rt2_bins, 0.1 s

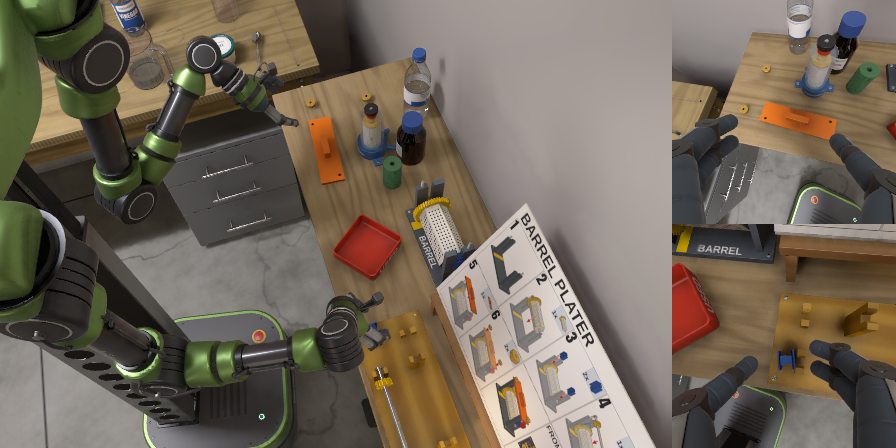R 521 -132 85, 42 19 -89, 40 -92 -1, 52, tips 0 -35 145, 12 34 147, -12 34 147. L 379 382 216, 54 29 -79, 31 -94 -14, 92, tips 0 56 145, 12 -54 146, -12 -54 146. Base. Camera 492 -590 1356, -2 49 -87, 99 -9 -7

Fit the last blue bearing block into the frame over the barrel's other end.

0 128 128 125 128 128 128 163 128 132 128 128 124 128 128 124 128 128 128 128 128 128 128 67 128 128 128 128 128 128 128 128 128 128 128 128
